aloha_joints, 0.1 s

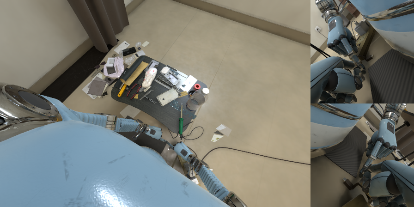R joints 35 26 -57 34 -22 32 17, 337 -125 32, 9 -9 -99, 21 97 -7, 0, tips 34 119 86, 32 167 127, 6 63 69, -9 58 62, -21 58 56. L joints 36 18 -54 34 -32 27 19, 344 45 31, 13 8 -99, -14 99 6, 0, tips 34 -119 86, 32 -167 127, 6 -62 69, -9 -58 63, -21 -58 57. Torso joints 14. Camera 277 29 925, 31 19 -93, 52 -86 0
[0.637, 0.315, -0.942, 0.585, -0.555, 0.479, 0.327, 0.00, 0.034, -0.119, 0.086, 0.032, -0.167, 0.127, 0.006, -0.062, 0.069, -0.009, -0.058, 0.063, -0.021, -0.058, 0.057, 0.606, 0.452, -0.991, 0.597, -0.384, 0.561, 0.297, 0.00, 0.034, 0.119, 0.086, 0.032, 0.167, 0.127, 0.006, 0.063, 0.069, -0.009, 0.058, 0.062, -0.021, 0.058, 0.056, 0.014]

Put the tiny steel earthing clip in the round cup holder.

[0.634, 0.317, -0.942, 0.594, -0.555, 0.479, 0.328, 0.00, 0.034, -0.118, 0.085, 0.033, -0.171, 0.124, 0.006, -0.062, 0.068, -0.009, -0.059, 0.062, -0.021, -0.058, 0.057, 0.606, 0.450, -0.990, 0.596, -0.383, 0.566, 0.295, 0.00, 0.034, 0.119, 0.086, 0.033, 0.170, 0.125, 0.006, 0.063, 0.068, -0.010, 0.058, 0.063, -0.020, 0.058, 0.056, 0.014]
